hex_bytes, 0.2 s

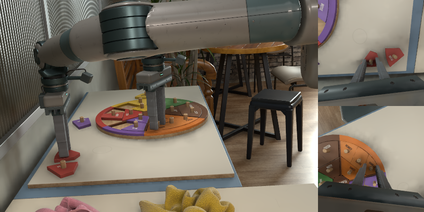R -27 392 1118, 1 100 0, -49 0 -87, 36. L -280 402 979, 0 100 0, 10 0 -100, 35. Base. Camera 1198, -2 29 96, 100 6 0

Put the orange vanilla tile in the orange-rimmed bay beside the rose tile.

800800800800800800B8D800800800800800800FF2800800800
